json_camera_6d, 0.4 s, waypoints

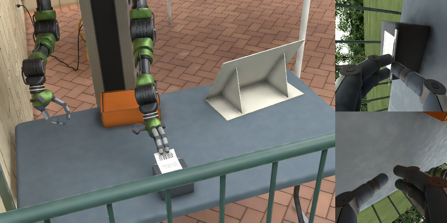R -413 30 1777, 71 68 20, 67 -73 9, 8, tips 0 -13 146, 12 12 147, -12 12 146. L -15 147 1632, 32 75 -57, -5 62 78, 0, tips 0 7 144, 12 -6 147, -12 -7 146. Base. Camera 1876, -5 -82 -57
{"right": {"position": [-0.413, 0.030, 1.777], "rotation": [-0.211, -0.068, 0.975, 0.673, -0.734, 0.094], "gripper": 0.008, "thumb": [0.000, -0.013, 0.146], "index": [0.012, 0.012, 0.147], "middle": [-0.012, 0.012, 0.146]}, "left": {"position": [-0.015, 0.147, 1.632], "rotation": [-0.945, 0.225, -0.238, -0.051, 0.619, 0.784], "gripper": 0.000, "thumb": [0.000, 0.007, 0.144], "index": [0.012, -0.006, 0.147], "middle": [-0.012, -0.007, 0.146]}, "base": [0.000, 0.000, 0.000]}

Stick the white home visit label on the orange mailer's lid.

{"right": {"position": [-0.412, 0.030, 1.778], "rotation": [-0.218, -0.076, 0.973, 0.669, -0.737, 0.093], "gripper": 0.008, "thumb": [0.000, -0.013, 0.145], "index": [0.012, 0.012, 0.147], "middle": [-0.012, 0.012, 0.146]}, "left": {"position": [-0.026, 0.112, 1.639], "rotation": [-0.948, 0.220, -0.231, -0.047, 0.621, 0.782], "gripper": 0.000, "thumb": [0.000, 0.000, 0.142], "index": [0.012, 0.001, 0.144], "middle": [-0.012, -0.001, 0.143]}, "base": [0.001, 0.000, -0.001]}
